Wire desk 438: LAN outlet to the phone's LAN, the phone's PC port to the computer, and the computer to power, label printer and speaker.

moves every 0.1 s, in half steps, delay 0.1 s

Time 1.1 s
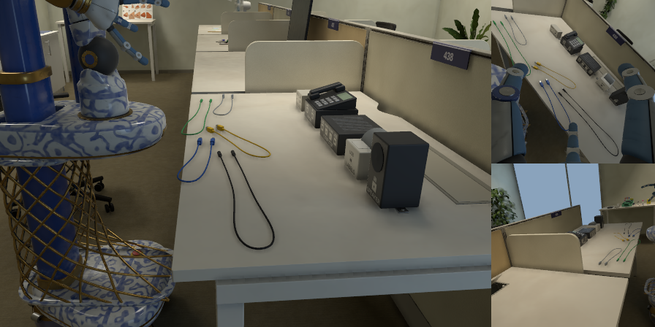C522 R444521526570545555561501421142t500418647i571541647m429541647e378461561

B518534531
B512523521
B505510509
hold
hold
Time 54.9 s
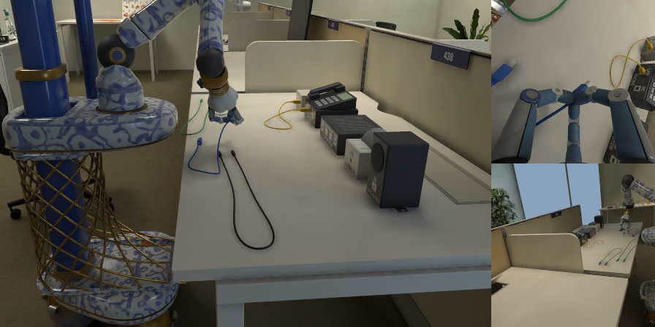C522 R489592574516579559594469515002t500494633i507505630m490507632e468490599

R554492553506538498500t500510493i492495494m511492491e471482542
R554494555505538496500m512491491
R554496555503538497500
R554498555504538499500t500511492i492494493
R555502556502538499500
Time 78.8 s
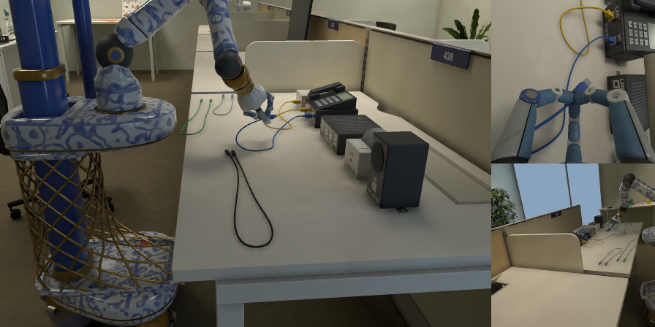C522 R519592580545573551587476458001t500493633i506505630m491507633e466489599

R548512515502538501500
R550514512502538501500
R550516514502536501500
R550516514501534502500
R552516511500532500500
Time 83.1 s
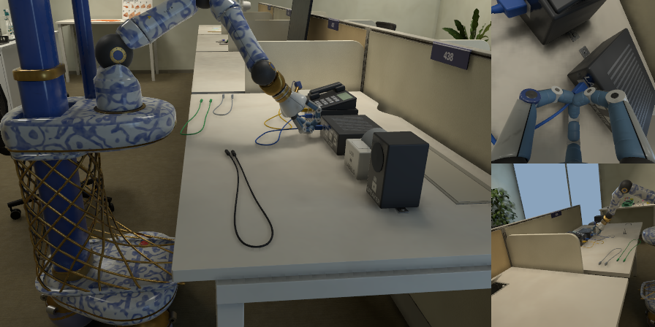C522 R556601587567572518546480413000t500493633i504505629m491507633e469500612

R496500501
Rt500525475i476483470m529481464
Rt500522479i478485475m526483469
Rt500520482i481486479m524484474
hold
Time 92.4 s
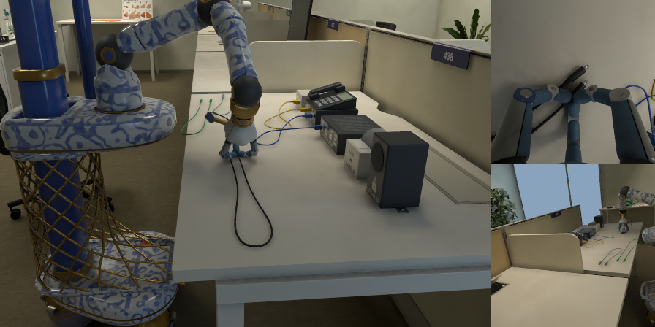C522 R496608542488585551575474561004t500488631i508504629m493505633e479510572

R502498501
R504488501t500506497i496498499m508494493
R502480501t500506497i495498498m509493493e497492503
R502474501504500499500t500506496m510493492e497492503
R507466502506500500500t500507496i495498497
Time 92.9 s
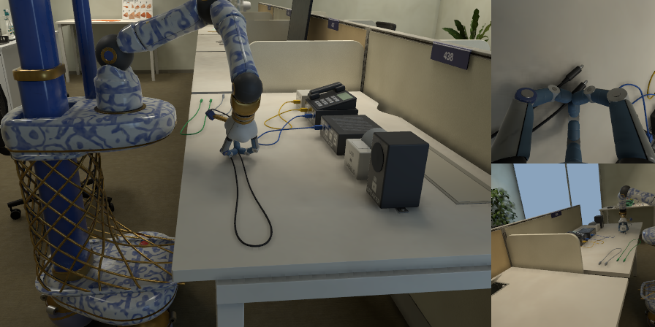C522 R496605542488585552575473561002t500489632i506503629m493505633e479509573

R511458503507500502500
R512456507507500502500
R512460507509500501500
R507476504
hold
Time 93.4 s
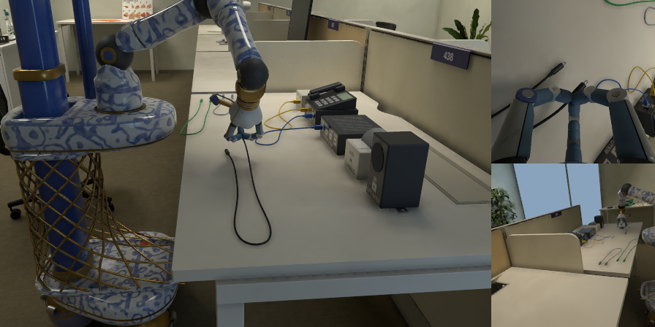C522 R499595543487581557575470559001t500490632i506503629m493506633e477505572

hold
R500500500
R502498499
R510496505502510501500
R518496511502522501500e500498506
R524494516504532499500e499494509
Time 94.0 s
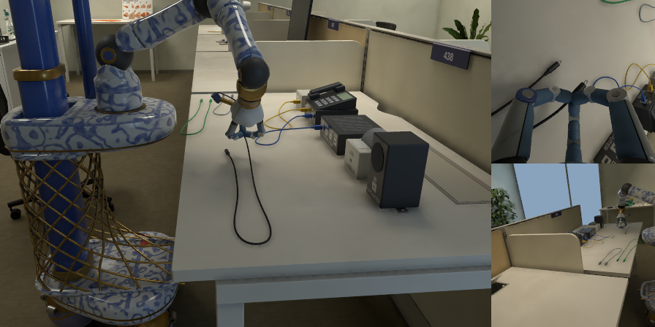C522 R501594544490580559578470554001t500490632i506503629m493506633e477505571

R527494521504536499500
R529492520504536501500
R529494520504536501500
R529494520504536499500
R529494520504536499500
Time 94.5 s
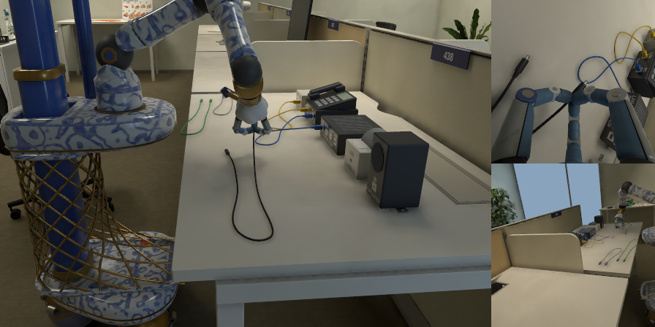C522 R509592550510578562592469525001t500490632i506503629m493506633e475502574

R529496520504538499500e492484523
R529496520502538499500e494486529
R530496522502536499500
R532498522502536499500
R530500522502538499500
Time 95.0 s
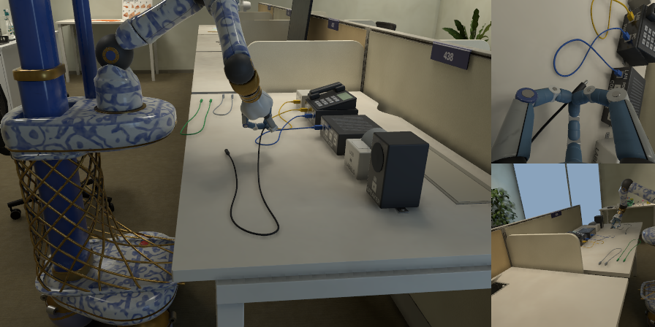C522 R517591555530577557595468494001t500490632i506503629m493506633e473497581

R530500524499538498500t500507495i494497497m511492491
R530502524499536498500i494498497
R532504524500536500500i494497497e488490543
R532504524499536502500i494498497e487492548
R532506524497536503500i494497496e487492548
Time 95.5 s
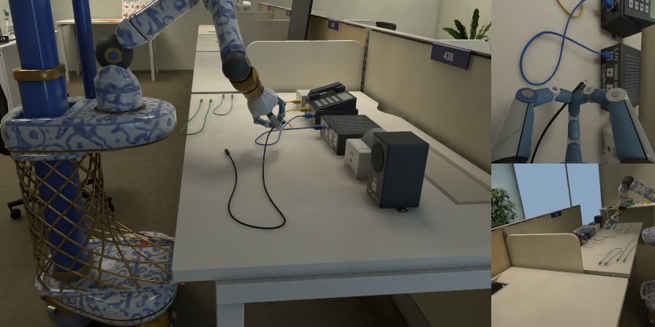C522 R526592561548576544586468461001t500490632i506502629m493506633e470493590

R530510524497538503500t500509494i492497495m513491489
R532512524497538503500i491496494m514490488
R533514526497536505500t500510493m515490487
R535514525499536504500i491496493
R539514524499536504500
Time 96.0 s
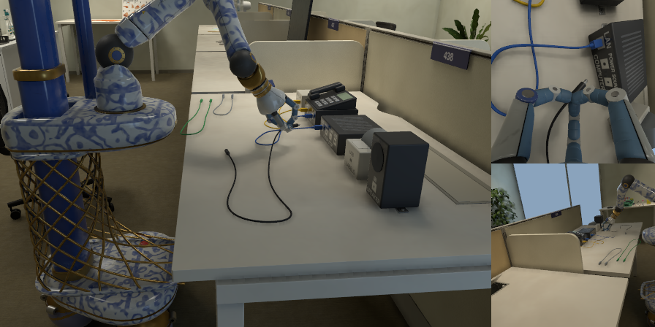C522 R537595568557579521567470432001t500490633i506502629m494506634e467492603

R540514521499532502500
R541516517499526502500
R540516513499520502500e508524525
R538514509498516501500
R534514508498512501500
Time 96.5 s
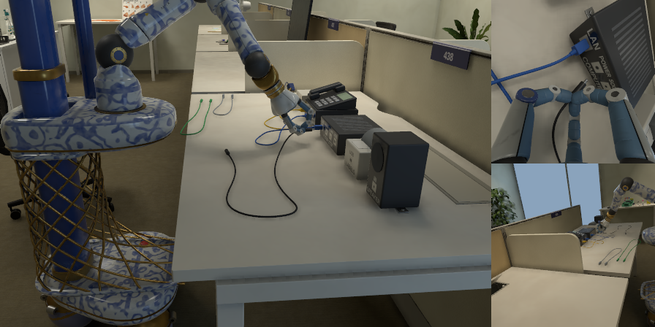C522 R548600572558581506548471417001t500490632i506502629m494506634e467496611

R520508504500506500500t500509494i492497495m512490489
R506502500t500507495i494498497m510491491
hold
hold
Rt500508495
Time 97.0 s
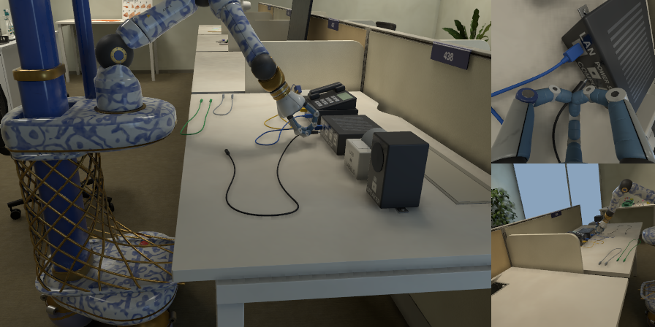C522 R551601573559581503545471415001t500490633i506502630m494506634e468499612

hold
hold
hold
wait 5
R502498501500502500500
R507498502500504500500
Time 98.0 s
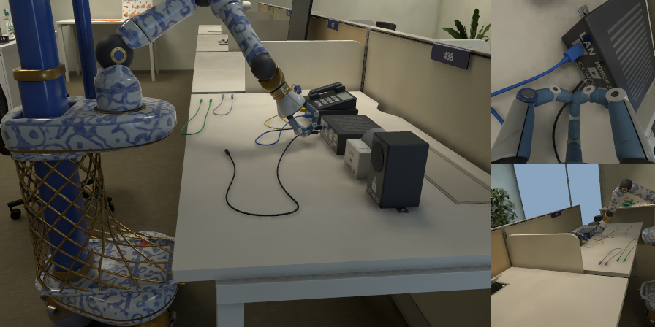C522 R551601573559581503545471415001t500490633i506502630m494506634e468499612

R509496503499506498500
R509496503499506498500
R507496504500506500500
R507498504500508500500
R509500501
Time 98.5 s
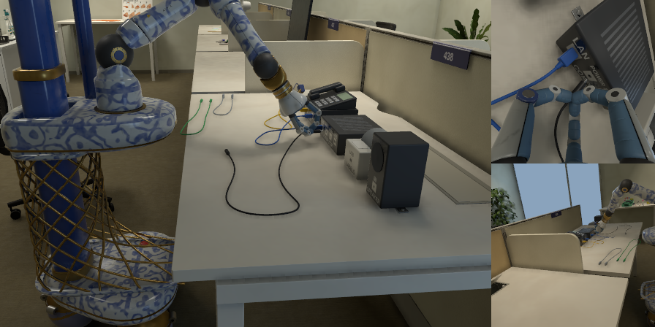C522 R554601574559581500540471413001t500490633i506502630m494506634e468499613

R508502498
R509504495
R509506495
R508504500
R509498503
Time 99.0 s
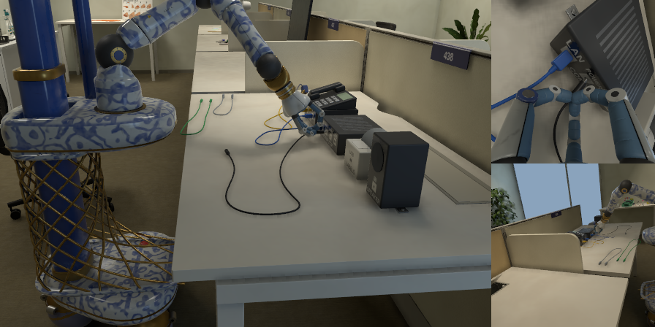C522 R556601573559581499538470412001t500490633i506502630m494506634e469500613

R509496503t500509494i492497495m512490489
Rt500510493i491496494m514490488
Ri490495493m515489487
Rt500511492m515489486
Ri489495492m516489486
R509500501499500496500t500519484i481490481m524484473
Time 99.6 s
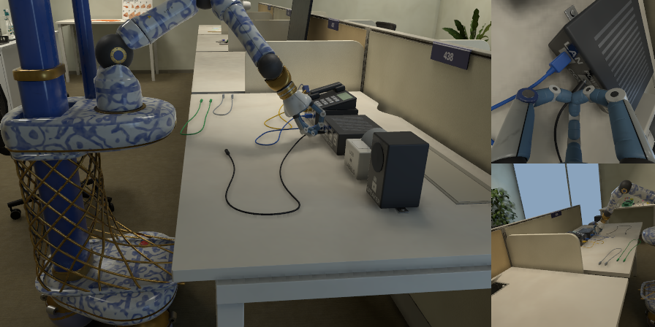C522 R557601574559581498538470412001t500490633i506502630m494506634e469501613

R514500504500500494500t500525476i474486468m531480458
R516498505500500494500m531480457
R520498504500500492500t500525476i474486468
R520498504m531479456
R524498503
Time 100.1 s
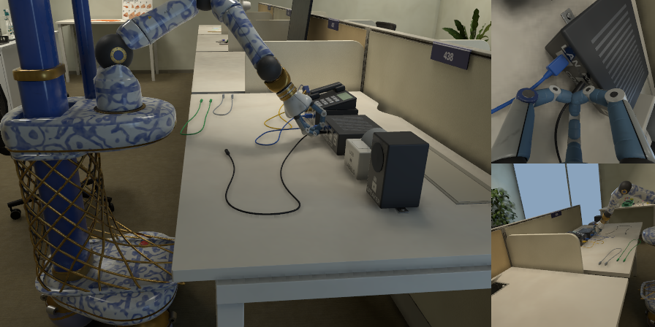C522 R558601574563578498537468413000t500491632i505502629m494506634e470502614

R524500503
hold
R518502503t500526476
R511500503
R504500501
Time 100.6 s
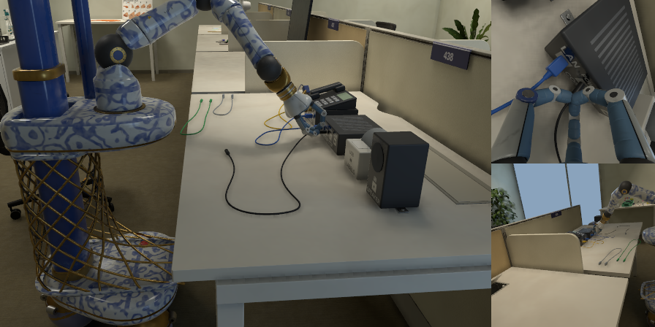C522 R558601574563578498536468413000t500490632i505502629m493506635e470502614

R498500501
R496500501
R498500501
Rt500523480i476487473m529480462
Rt500521482i477487476m527480465
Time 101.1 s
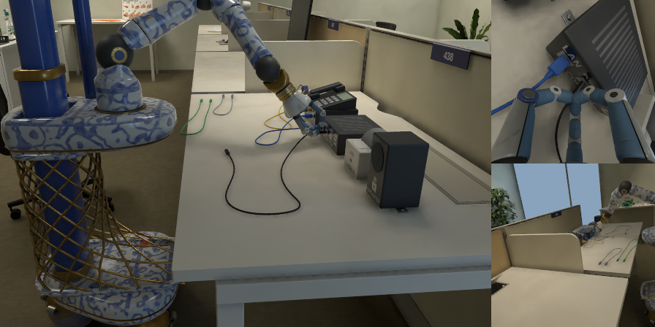C522 R558601574563577498536468413000t500492632i505503630m495507635e469502614

Rt500523479i475486471m529479459
Rt500525477i474485468m530478456
Rt500521481i477487475m527481464
R500500500t500509491i490495490m513489482
Rt500496499i505503501m497498495
Rt500493500i509506502m492501497
Rt500493501m491501498
hold
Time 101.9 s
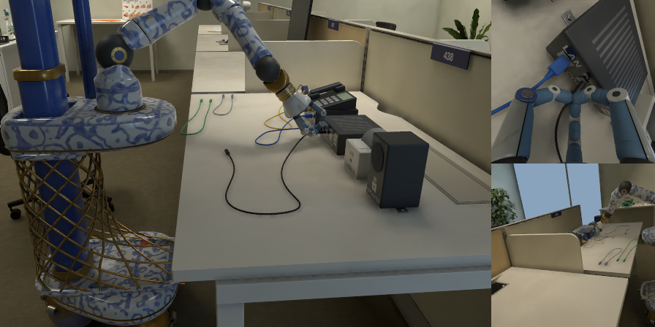C522 R558601574563577498536468413005t500488632i508504630m492507632e469502614

Rm497500500
Ri501500501m499500501
hold
hold
Rm501500500
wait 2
R487482498500494500500
R473464494500488500500
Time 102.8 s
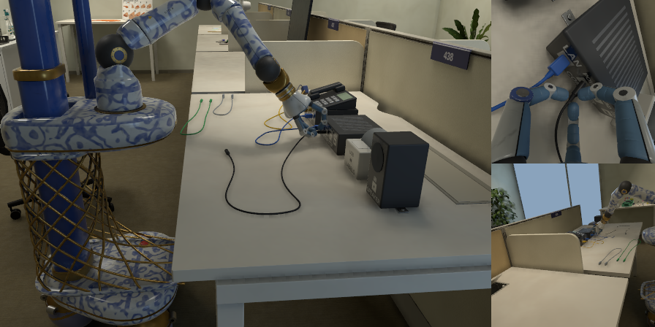C522 R557601574563577499537468413016t500484633i514508633m486508632e469502614

R464462486501480498500
R463470480501474498500
R461480474499470498500
R456488474499466498500
R457490469501464498500
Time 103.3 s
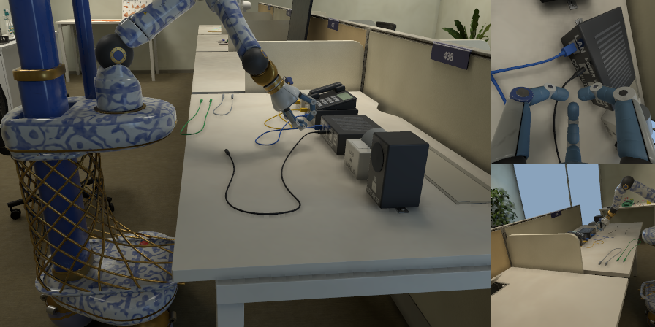C522 R547593570564576513555467423016t500484633i514508633m486508632e466494609

R457490469501464498500
R457490469501464498500e513502454
R455492470502462499500e515506454
R455494470502462499500e516508449
R457494469502464499500e514508450
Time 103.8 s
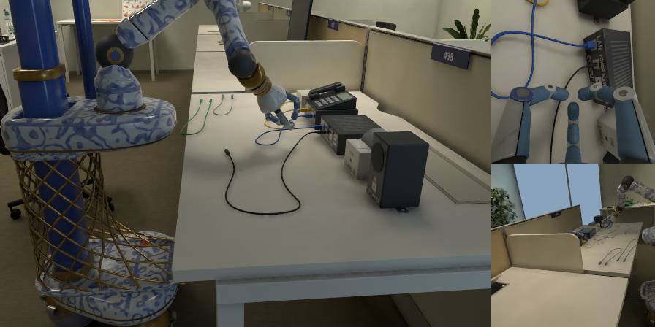C522 R535590562557574534577466446016t500484633i514508633m486508632e469493597

R458494471502464499500e515512452
R458496471500464500500
R457498469501464502500
R457500469499464502500
R458500471499464502500
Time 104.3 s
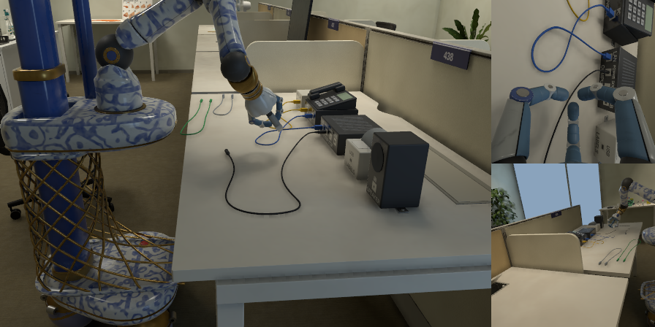C522 R522589554542574552591466475016t500484633i514508633m486508632e472495584

R458502473497464503500
R458504471497464503500
R458504473495464504500e509520476
R458506473492464502500e509520483
R458506473492466502500e507516483
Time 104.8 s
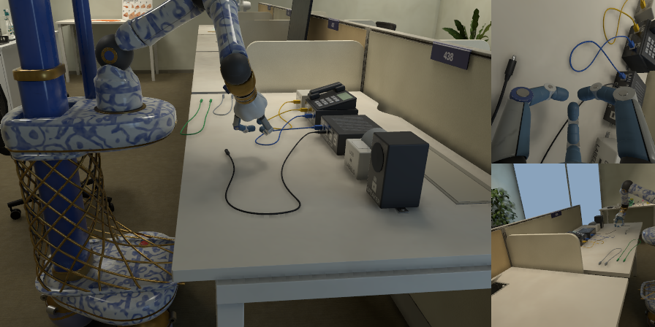C522 R510590546521577560594468509016t500484633i514508633m486508632e474500575

R460506472492466502500e505514484
R459508475492464502500e505512488
R459510475492466500500e505512490
R459512477492466500500
R462520484492466500500
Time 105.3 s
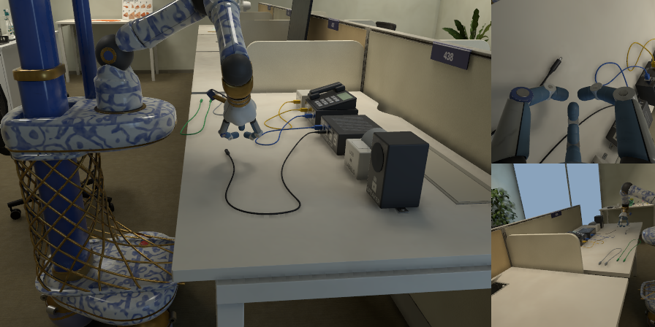C522 R498593539501582557586470541016t500484633i514508633m486508632e476503571

R465528494492466500500
R475534506494472500500
R483536513496480501500
R491524511
hold
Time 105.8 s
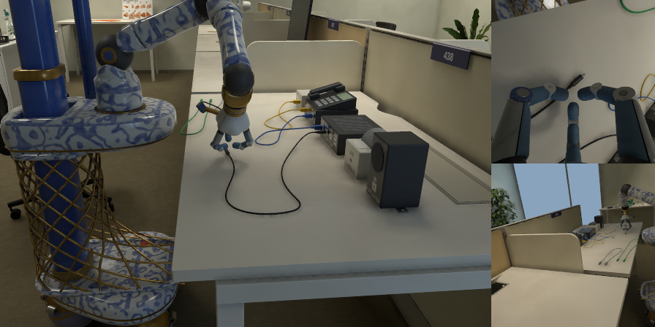C522 R490601539487585552573473563016t500484633i514508633m486508632e478506572

hold
hold
R498512513
R496524526499500498500e506508519
R495526525
R496522516
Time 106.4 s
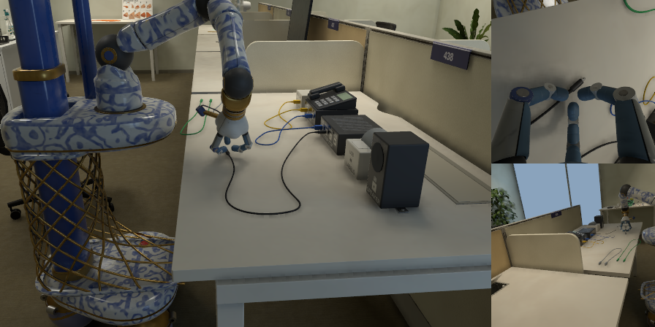C522 R490604542487585551573473563016t500484633i514508633m486508632e478507575

R498520507
R499518504t500503500i497499500m502498500
Rt500505500i495498500m504497500
R501508502i495498500
R502508499t500504501i499500500m504497500
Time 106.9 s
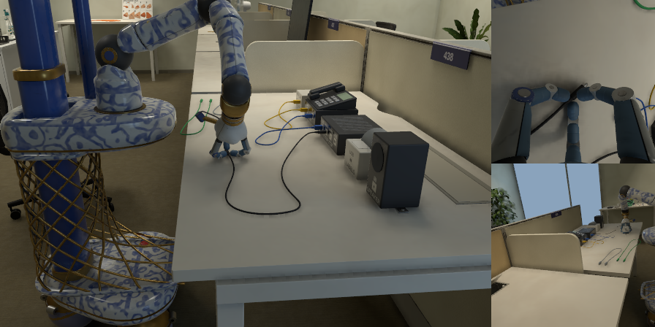C522 R489608544487585551573473563012t500487632i512507633m488507633e479509576

Rt500504500m504498500
Rt500500499i498499499m501499499
R502508499t500502497i493496496m504497496
Rt500502498
Ri495497498
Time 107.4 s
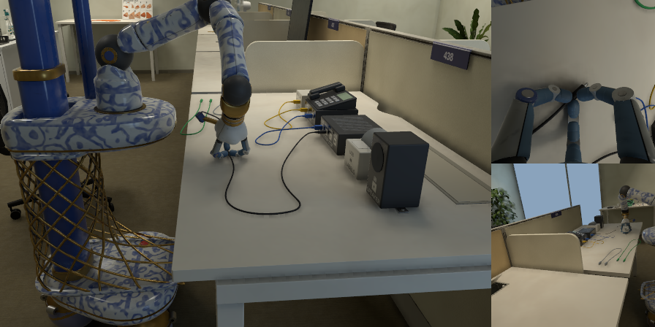C522 R489608544487585551573473563008t500489632i512507632m491506632e479509575

Ri498499501
hold
Ri501500503m503496497
hold
R500496500
R501488502t500502498i501501503m503495496
R501478502502500499500t500503497m504495495
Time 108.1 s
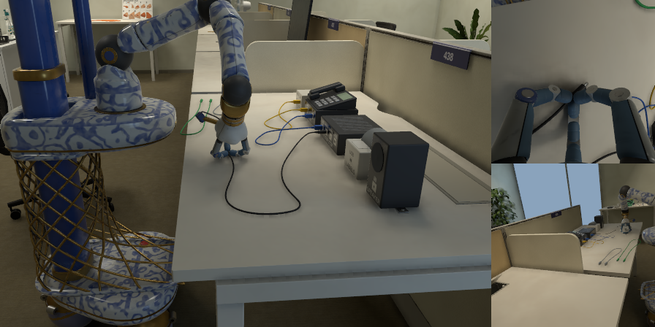C522 R489608544487585551573473563005t500490632i508505629m491506632e479509575

R501472504502500501500t500504497i496498497m506496496
R504466505504500501500t500505497i495497496e495488506
R505460509507500502500i494497496m507496495
R506456513509500501500t500506497m508495495
R506458513509500501500t500506496i496498498m508494494
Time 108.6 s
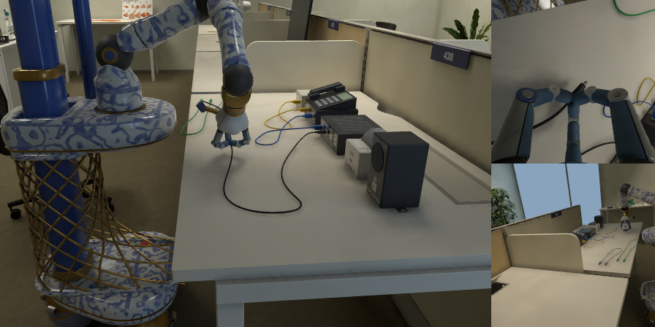C522 R490600545486583554573472562002t500490632i506504629m492506632e477505577

R502476508
Rt500507496i495497498m509494493
hold
R500500500
hold
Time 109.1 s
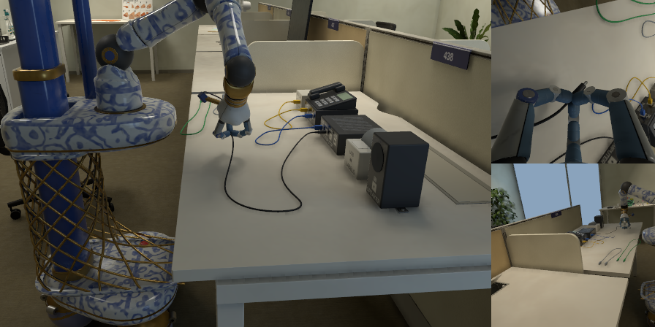C522 R491594547486581557574470561001t500491633i505503629m492506633e476502577

Rt500508495i495497496m510493492
hold
hold
R509494531502510501500
R519488561504522501500e491480540
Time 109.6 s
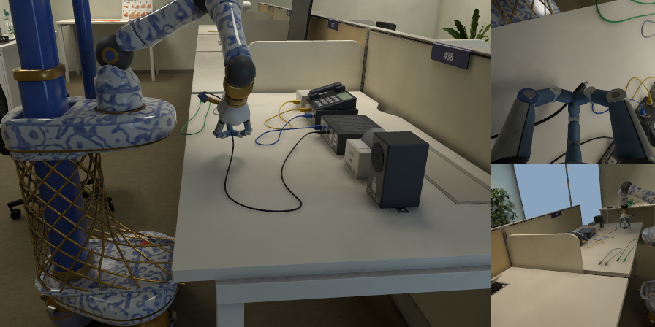C522 R491594548486581557574470560001t500491633i505503629m492506633e476502576

R522486579504528501500e485472553
R525486589504532501500e478466557
R527486594504534501500i494496496m511492491e472462559
R525484597506536500500t500509494i493495495m512491490e466462559
R525486597506536500500t500508494i494496496m511492491e461464558
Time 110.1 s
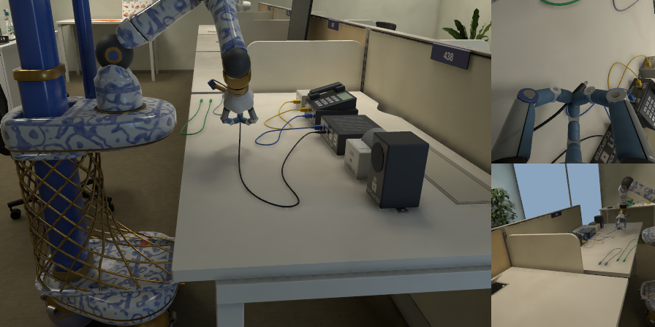C522 R498590572503579562588469535001t500491633i505503629m492506633e471494591

R525488597504534499500t500509493i493495495m512491490e457464559
R527488596504534499500t500508494i494496496m511492491e453466558
R527490596504536499500t500509494i493495495m512491490e448468556
R526492599504536499500t500510492i491495493m514491488e445470552
R526494599504534499500t500511492m514490488e442472551
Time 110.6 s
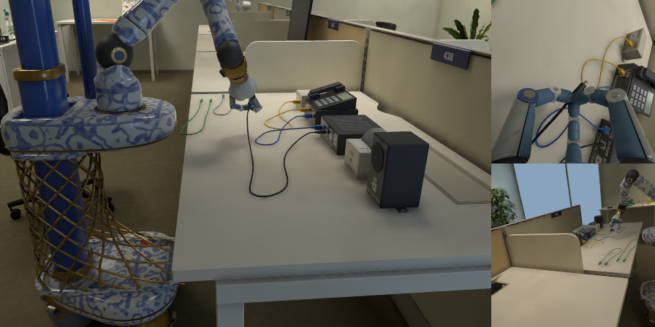C522 R506588599525576560595468502001t500491633i505503630m492506633e458484607

R526496599503534497500e442478549
R527498601501536498500i491494493e440482550
R527500603502536499500e442488551
R529502602502534499500
R528506600499534498500
